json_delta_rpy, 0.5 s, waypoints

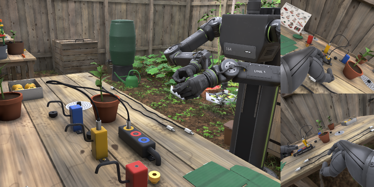R 563 69 114, 54 70 -47, 79 -61 -1, 14, tips 14 20 91, 14 58 92, 5 36 62, -8 33 55, -18 33 50. L 722 191 142, 55 -72 -41, -80 -60 0, 14, tips 14 -21 91, 14 -58 92, 5 -36 63, -8 -34 55, -18 -33 50. Base. Camera 1261 815 391, -51 -80 -31, -84 54 2

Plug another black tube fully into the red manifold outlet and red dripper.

{"right": {"position": {"x": 55.6, "y": -158.0, "z": -17.8}, "rotation": {"roll": -26.9, "pitch": 11.0, "yaw": 6.2}, "thumb": {"thumb_x": 0.4, "thumb_y": -0.3, "thumb_z": -0.4}, "index": {"index_x": -0.4, "index_y": 0.3, "index_z": -0.1}, "middle": {"middle_x": 0.0, "middle_y": 0.0, "middle_z": 0.1}, "ring": {"ring_x": -0.1, "ring_y": 0.2, "ring_z": -0.4}, "little": {"little_x": -0.6, "little_y": 0.0, "little_z": -0.1}}, "left": {"position": {"x": -6.3, "y": 29.6, "z": -28.8}, "rotation": {"roll": 28.8, "pitch": 11.4, "yaw": -5.6}, "thumb": {"thumb_x": 0.1, "thumb_y": 0.6, "thumb_z": -0.2}, "index": {"index_x": -0.1, "index_y": 0.1, "index_z": 0.0}, "middle": {"middle_x": 0.0, "middle_y": 0.0, "middle_z": 0.1}, "ring": {"ring_x": -0.1, "ring_y": -0.1, "ring_z": -0.6}, "little": {"little_x": 0.9, "little_y": 0.6, "little_z": 0.2}}, "base": {"forward": 0.2, "left": 0.0, "turn_left": 0.0}}
